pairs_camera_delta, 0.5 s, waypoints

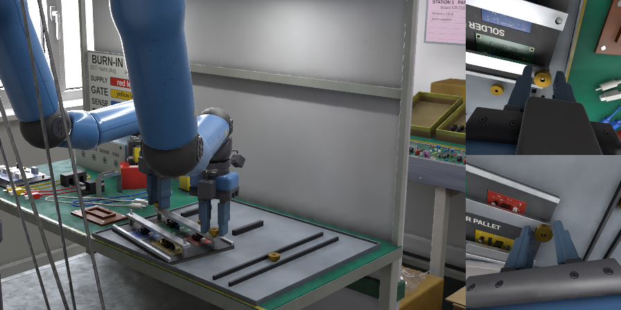R -40 156 1507, 0 97 24, 91 10 -40, 31. L -177 111 1691, 0 97 24, -64 -19 75, 34. Base. Camera 572, 0 -97 -24

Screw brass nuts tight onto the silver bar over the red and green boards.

R: position x=+0 y=+0 z=+0 rotation rx=+0.0 ry=-2.3 rz=-0.6 grip=-12 | L: position x=+0 y=+0 z=-1 rotation rx=+0.0 ry=-2.1 rz=-0.5 grip=-15 | base forward=+0 left=+0 turn_left=+0.0
